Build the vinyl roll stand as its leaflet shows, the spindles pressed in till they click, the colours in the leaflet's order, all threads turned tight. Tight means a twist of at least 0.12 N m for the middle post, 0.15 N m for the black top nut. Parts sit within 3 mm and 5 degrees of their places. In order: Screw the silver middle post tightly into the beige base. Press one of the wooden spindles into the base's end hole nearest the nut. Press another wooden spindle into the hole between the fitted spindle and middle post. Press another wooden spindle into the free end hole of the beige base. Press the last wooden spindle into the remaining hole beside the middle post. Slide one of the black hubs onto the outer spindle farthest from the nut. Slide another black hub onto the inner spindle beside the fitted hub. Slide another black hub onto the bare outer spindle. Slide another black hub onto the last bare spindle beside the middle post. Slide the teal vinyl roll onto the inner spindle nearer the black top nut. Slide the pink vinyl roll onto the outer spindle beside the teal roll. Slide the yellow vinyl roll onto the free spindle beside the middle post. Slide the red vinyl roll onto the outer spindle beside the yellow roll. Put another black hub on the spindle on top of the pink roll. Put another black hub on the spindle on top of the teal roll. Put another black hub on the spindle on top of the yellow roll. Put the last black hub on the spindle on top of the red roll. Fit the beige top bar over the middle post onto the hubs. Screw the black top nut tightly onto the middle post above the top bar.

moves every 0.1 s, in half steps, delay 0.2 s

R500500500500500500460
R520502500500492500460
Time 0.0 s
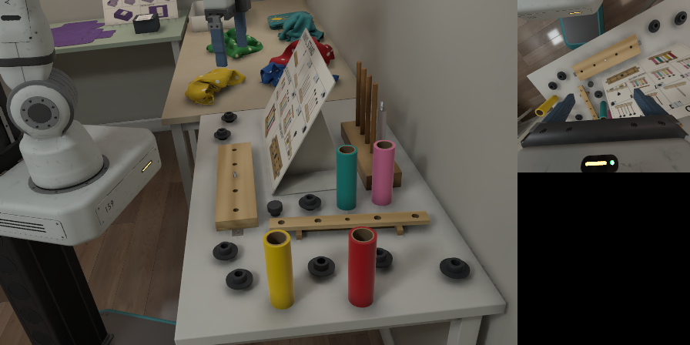C532 R479574483499600500530500595110e396480462

R550506499500480500460
R592512499500462500460
R628518497500446500460
R652520497500436500460
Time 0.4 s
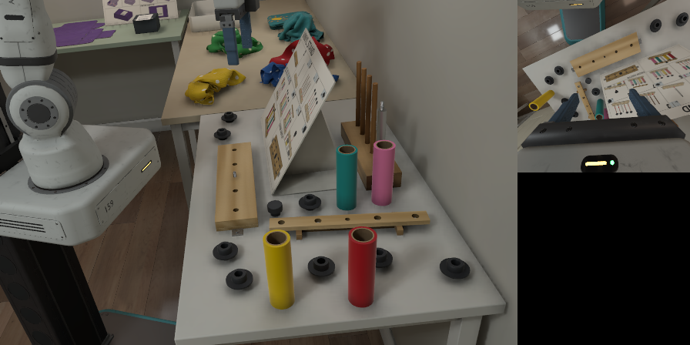C532 R486575483499600500521500598090e400481463

R660522496500432500460
R660522496500432498500
R660522496500432498500
R656530496500430498500
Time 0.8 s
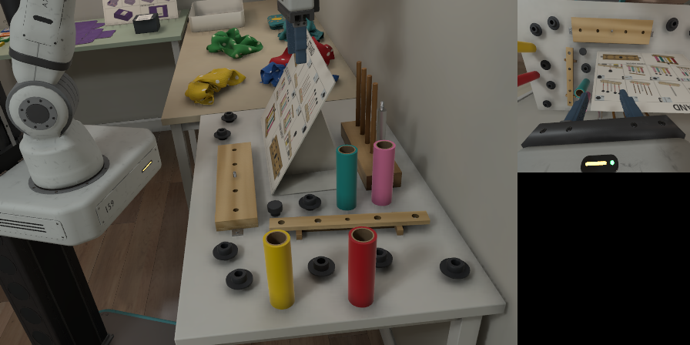C532 R516579483499600500477499597054e426488467

R648544497500428498500
R618558498500432498500
R584566498500442498500
R548560499500456498500
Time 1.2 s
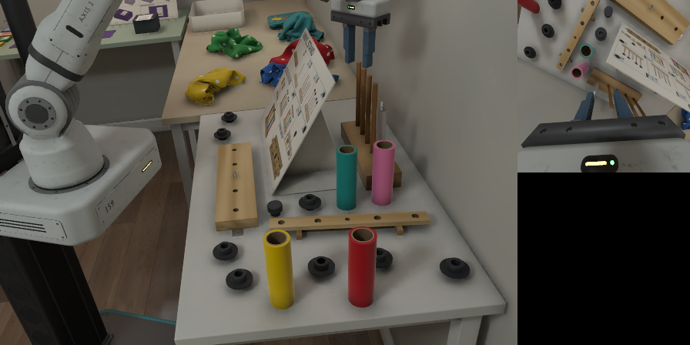C532 R546586483499600500434499575036e454505469

R524546500500470498500
R508530501500482498500
R502518502500490498500
R500510502
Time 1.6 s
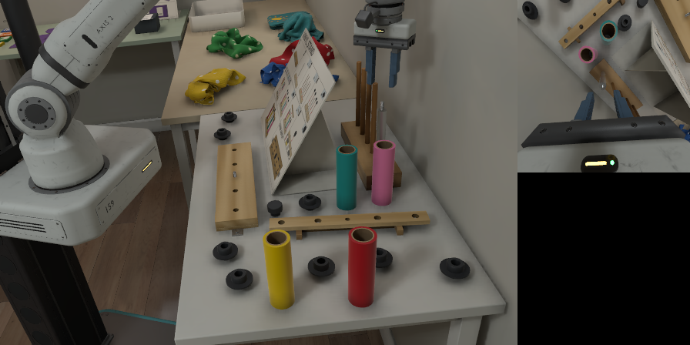C532 R555598482499600500416499554036e466517470

hold
R498500500
hold
hold
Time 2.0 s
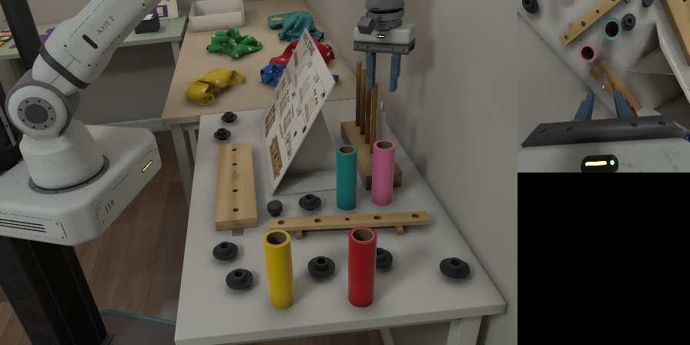C532 R555600483500600500414500551036e466518470

R502538500
R506576501
R506598501
R504588502500498500500
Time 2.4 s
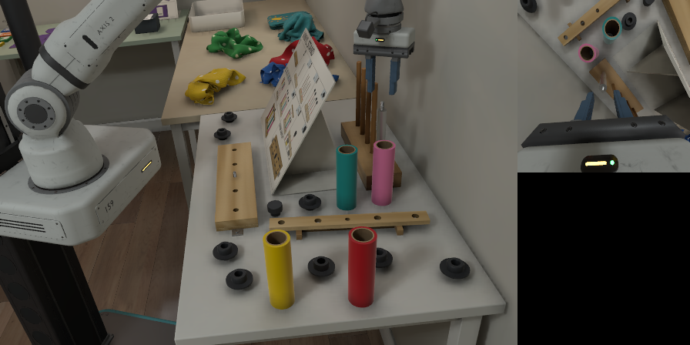C532 R555604483500600500414500551036e466518470

R498568500
R500550500500500498479
R500526500
R500510500500500500500
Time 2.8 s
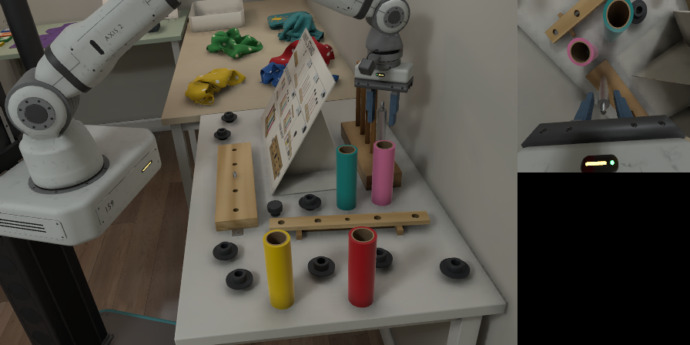C532 R556620483500600500414500551036e471525471

R500498500
hold
hold
R500492500500500500493
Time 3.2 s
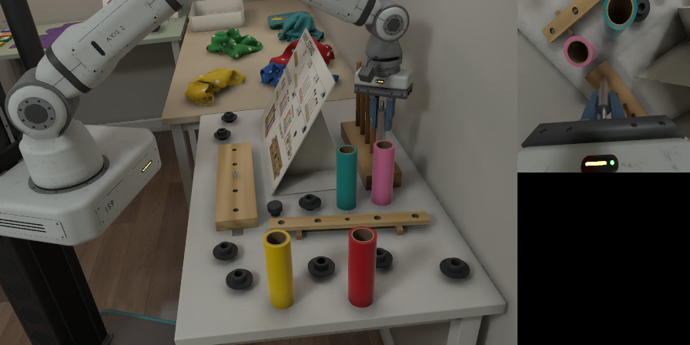C532 R556623483500600500414500551020e472526471

R500466500500500500504
R498434500
R496408498500498498500
R489400493500492500500
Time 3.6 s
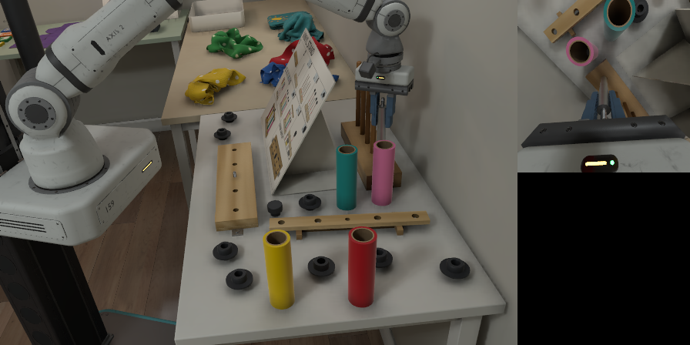C532 R556619483500600500414500551020e471525471

R470404479500476500500
R446410463500460500500
R424406447500444500500
R411398439498434502500
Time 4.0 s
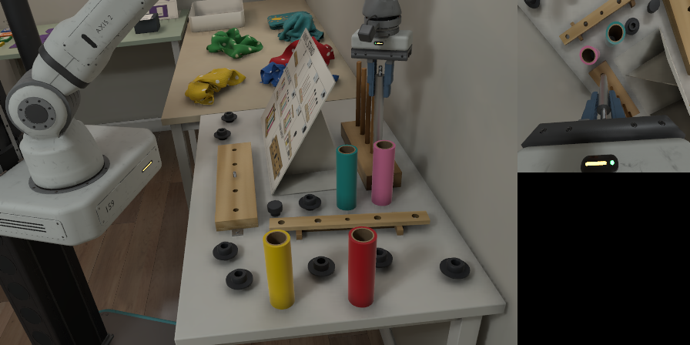C532 R553600480500600500409500541020e465517470

R407394435498430502500
R405396435498428502500
R404402441500424500500
R401418452500422502500
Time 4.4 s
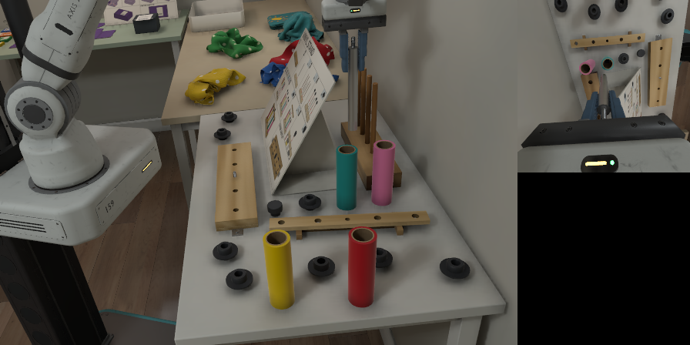C532 R536580468500600500400500497020e448500464

R399448478500420502500
R400486506498418502500
R403530538498418500500
R410564561500420500500
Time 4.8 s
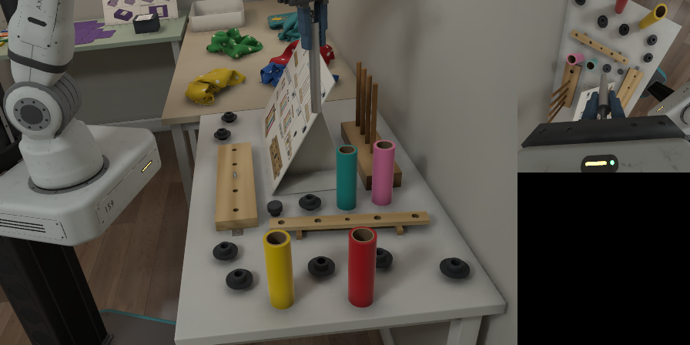C532 R516566460500600500416500446020e427488460

R413586577500424502500
R418592583500428502500
R422592582500432502500
R427586578500436500500
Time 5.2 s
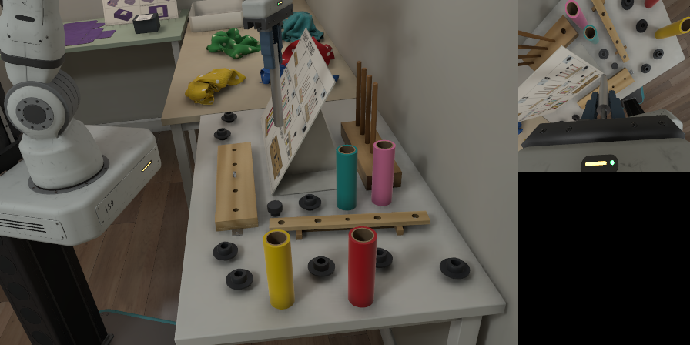C532 R497580472500600500457500410020e413483462

R440578564500446500500
R454568547502460500500
R475554527502476502500
R489542513
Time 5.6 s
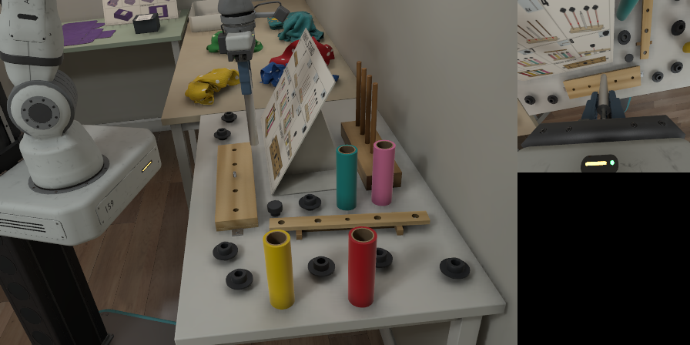C532 R483597486500600499497499400020e411483466

R497526506500496500500
R498516502
hold
hold
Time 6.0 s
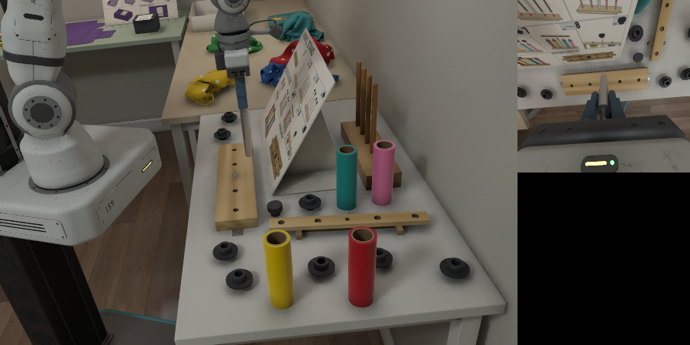C532 R481605489500600500505500400020e414484468

hold
R500500500
hold
R490504499
R474512499
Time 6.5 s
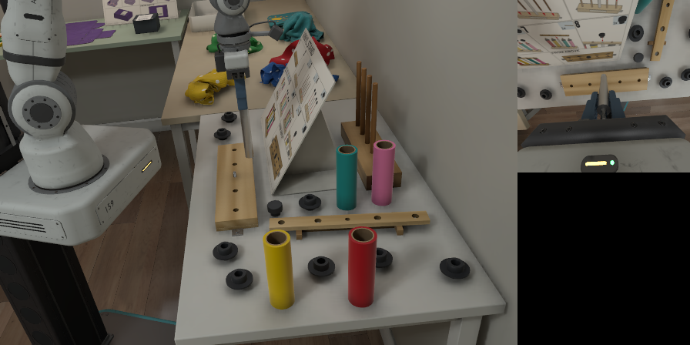C532 R481605489500600500505500400020e415484468

R458518498
R451524497
R460524498
R476522498
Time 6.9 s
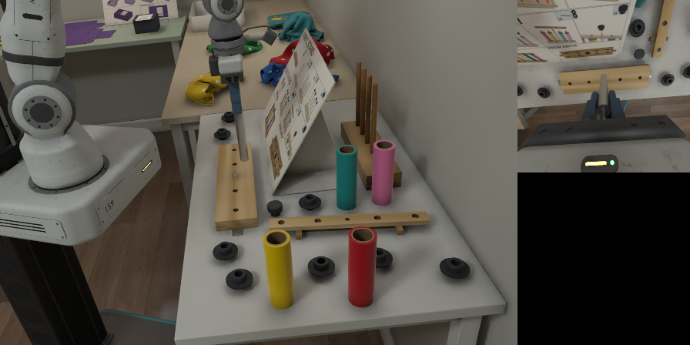C532 R476608489500600500505500400020e413483468

R488516499
hold
hold
hold
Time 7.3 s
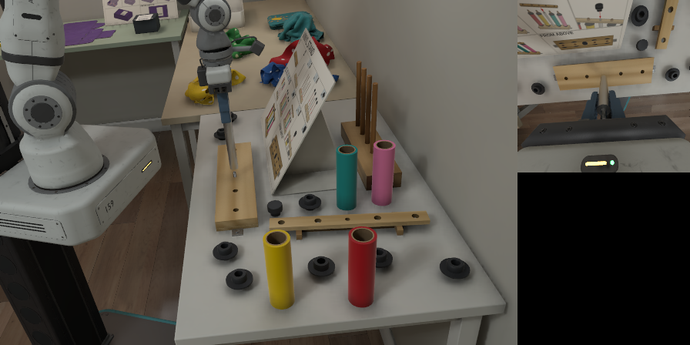C532 R471612488500600500505500400020e412483468

R500502500
R502506500
R502510500
R500510500
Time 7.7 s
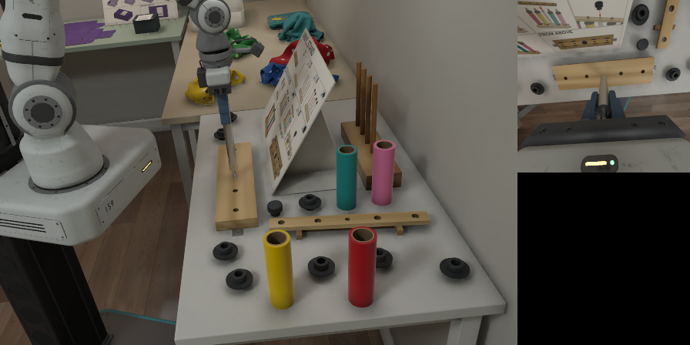C532 R470613488500600500505500400020e413483468

R500512500
R498512500
R500512500
R500510500
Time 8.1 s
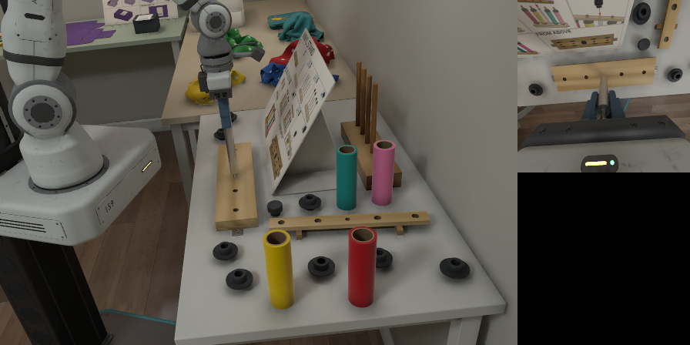C532 R471615488500600500505500400020e415484469

R500510500
R500498500
hold
hold
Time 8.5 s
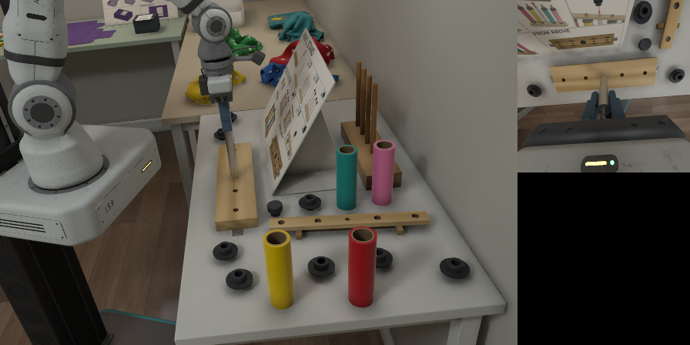C532 R471617488500600500505500400020e416484470

hold
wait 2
R500498502500546500500
R500498502500590500500
R500498502500616500500
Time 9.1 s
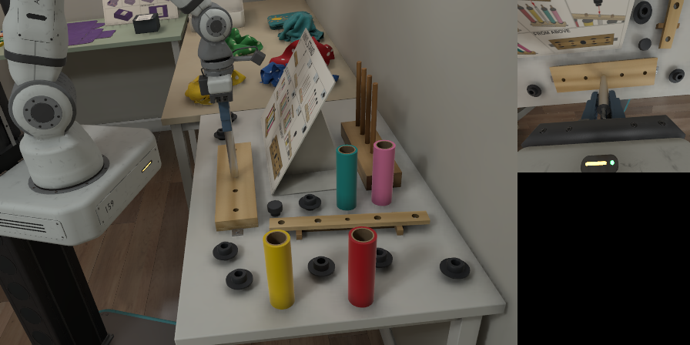C532 R471617488500600500505500400020e416485470

R500498500502618500500
R500498500502618500500
R500498500500618500500
R500498500500618500500
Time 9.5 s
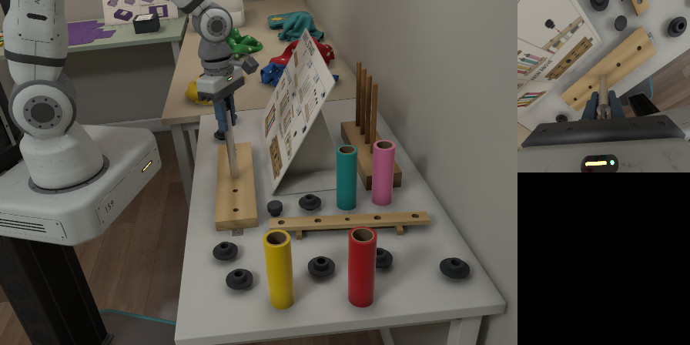C532 R471617488500600500439500420020e416485470

R500498500502618500500
R500498500502616500500
R498498500502616500500
R498498500500618500500
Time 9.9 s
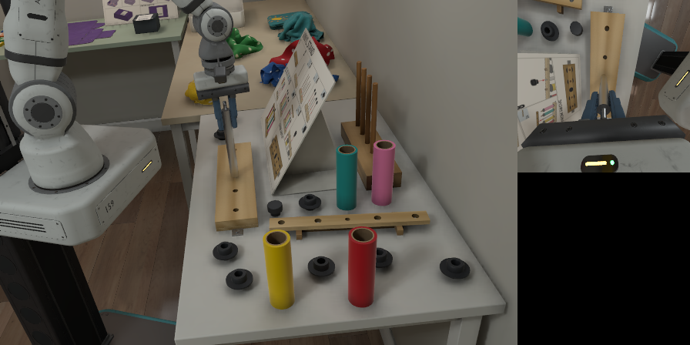C532 R471617488500600500401500490020e417485470

R498498498500618500500
R498498498500618500500
R498498498500618500500
R498498500500618500500
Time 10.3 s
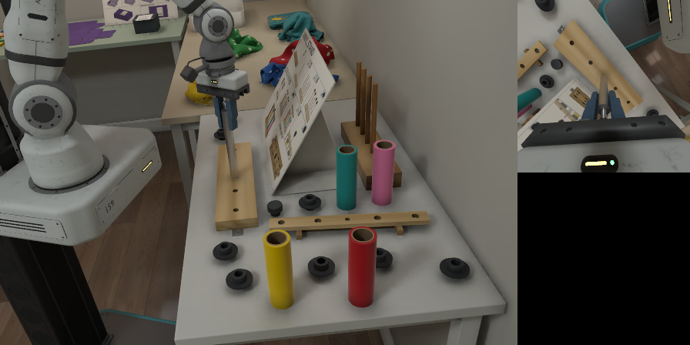C532 R471617488500600500424500565020e417485470

R496498500500618500500
R496498500500618500500
R496498500500618500500
R496498500500618500500
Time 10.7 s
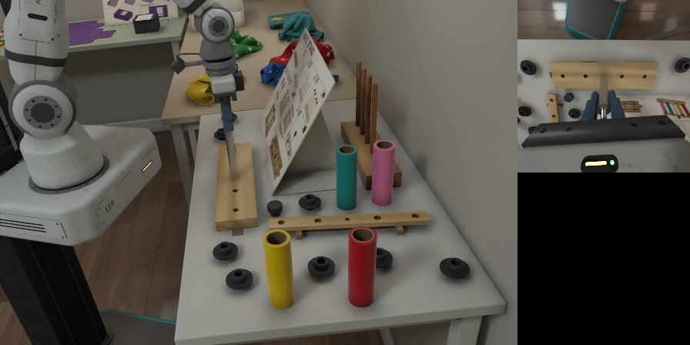C532 R471617488499600500496500600020e417485470

R496498500500618500500
R496498500500618500500
R496498502500618500500
R496498502500618500500
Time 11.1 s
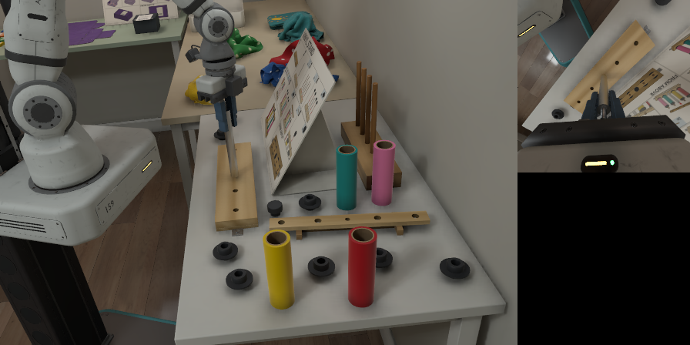C532 R471617488499600500570500571020e417485470

R496498502500618500500
R496498502500618500500
R498498502500618500500
R498498502500618500500
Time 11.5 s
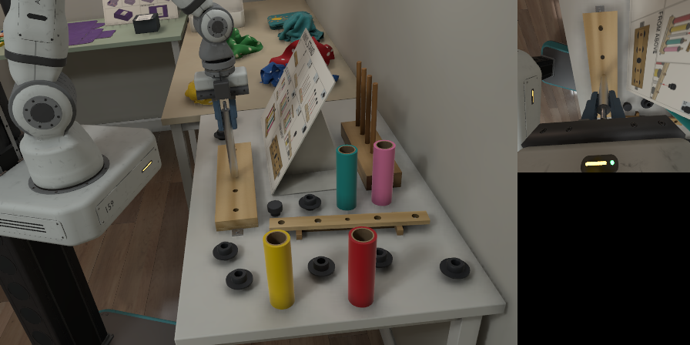C532 R471617488499600500600501498020e417485470

R498498502500610500500
R498498502500572500500
R498498502500530500500
hold
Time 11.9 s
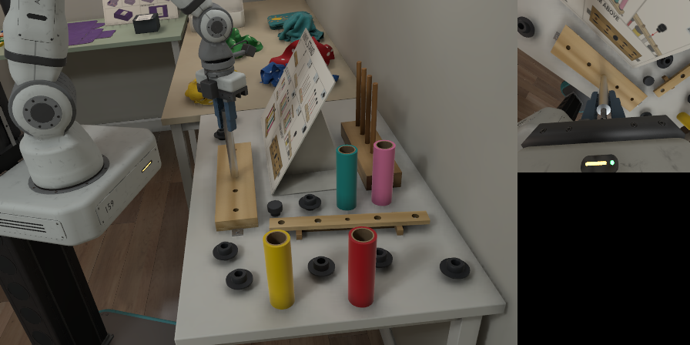C532 R471617488500600500568500426020e417485470

hold
R500500502500500500510
R500500502500500500509
hold
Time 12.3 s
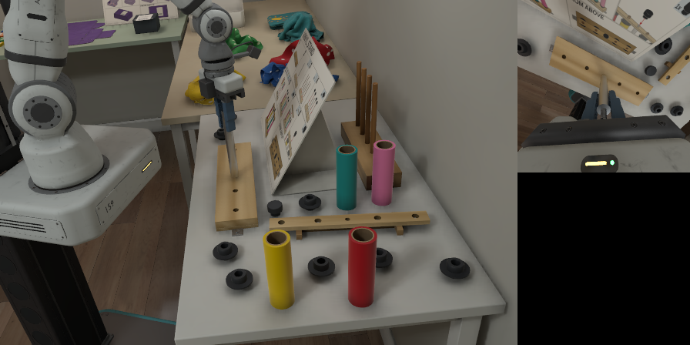C532 R471617488500600500557500418020e417485470

hold
R500500500500490500500
R500500500500450500500
R500498500500406500500
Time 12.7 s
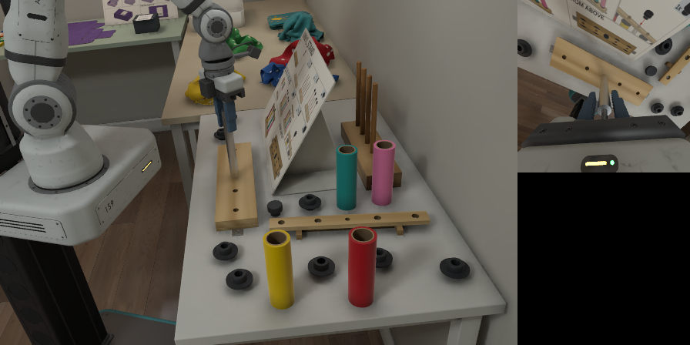C532 R471617488500600500557500418029e417485470

R500498498500380500500
R500500498500374500500
R500500500500374500500
R500500500500374500500
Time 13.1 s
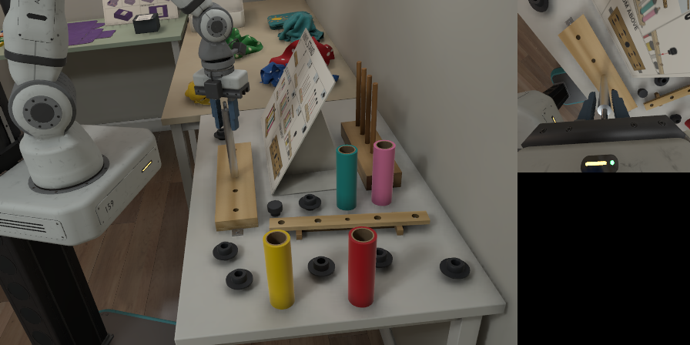C532 R471617488500600500595500469029e417485470

R500500500500374500500
R500500500500374500500
R500500500500374500500
R500498500500372500500
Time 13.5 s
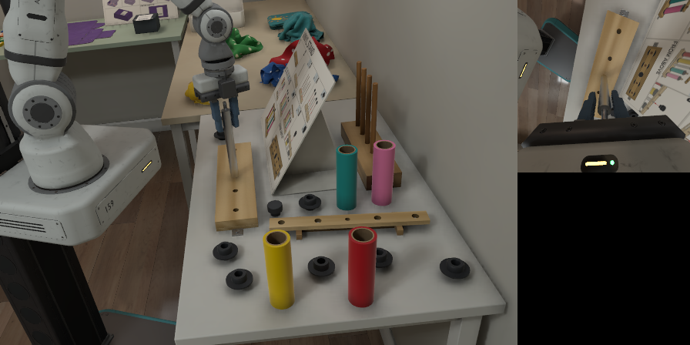C532 R471617488500600500585500553029e417485470

R500500500500372500500
R500500502500374500500
R500500502500374500500
R500498500500374500500
